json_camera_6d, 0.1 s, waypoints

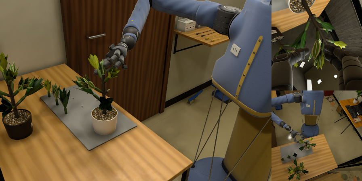R -139 -90 1100, -37 56 -74, 77 -26 -58, 44, tips 0 -34 176, 15 32 178, -15 33 178. Base. Camera 772, 4 -85 -53
{"arm": {"position": [-0.139, -0.090, 1.100], "rotation": [0.514, 0.788, 0.338, 0.774, -0.256, -0.580], "gripper": 0.044, "thumb": [0.000, -0.034, 0.176], "index": [0.015, 0.032, 0.178], "middle": [-0.015, 0.033, 0.178]}, "base": [0.000, 0.000, 0.000]}

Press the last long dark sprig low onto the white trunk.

{"arm": {"position": [-0.131, -0.089, 1.105], "rotation": [0.517, 0.780, 0.351, 0.774, -0.252, -0.580], "gripper": 0.047, "thumb": [0.000, -0.036, 0.176], "index": [0.015, 0.034, 0.178], "middle": [-0.015, 0.034, 0.178]}, "base": [0.000, 0.000, -0.001]}
